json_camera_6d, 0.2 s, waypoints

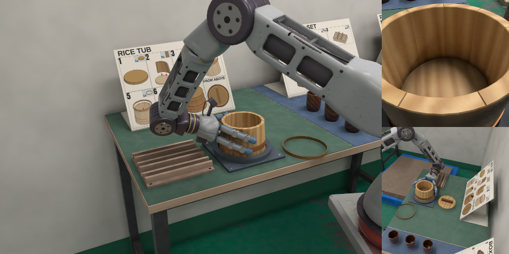R 155 18 1084, 93 17 32, 23 41 -88, 126, tips 19 -92 136, 18 93 137, -18 88 140, -18 -88 140. Camera 562, -5 -90 -44
{"arm": {"position": [0.155, 0.018, 1.084], "rotation": [0.277, -0.897, -0.345, 0.226, 0.409, -0.884], "gripper": 0.126, "thumb": [0.019, -0.092, 0.136], "index": [0.018, 0.093, 0.137], "middle": [-0.018, 0.088, 0.140], "ring": [-0.018, -0.088, 0.140]}}

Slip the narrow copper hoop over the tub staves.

{"arm": {"position": [0.154, 0.008, 1.080], "rotation": [0.277, -0.897, -0.345, 0.226, 0.409, -0.884], "gripper": 0.126, "thumb": [0.019, -0.092, 0.136], "index": [0.018, 0.092, 0.136], "middle": [-0.018, 0.088, 0.139], "ring": [-0.018, -0.088, 0.140]}}
